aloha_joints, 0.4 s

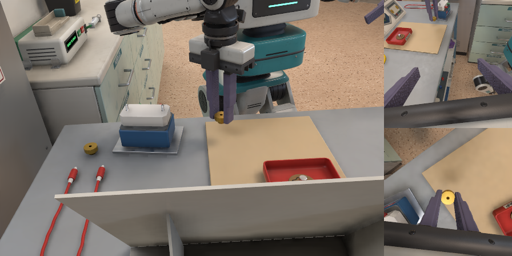R joints 101 57 -84 90 -84 105 -88, 481 -347 70, 0 0 -100, 85 52 0, 27. L joints 75 48 -44 94 124 -87 141, 451 110 188, -9 -82 -56, -100 4 9, 128. Torso joints 238. Camera 1065 -589 449, -80 24 -55, 32 95 -6
[1.301, 0.839, -0.775, 1.633, 2.172, -1.518, 2.469, 1.00, 1.757, 1.001, -1.465, 1.574, -1.466, 1.831, -1.528, 0.21, 0.238]

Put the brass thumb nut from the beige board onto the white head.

[1.299, 0.838, -0.776, 1.635, 2.170, -1.516, 2.470, 1.00, 2.030, 0.983, -1.636, 1.474, -1.346, 1.908, -2.032, 0.13, 0.239]
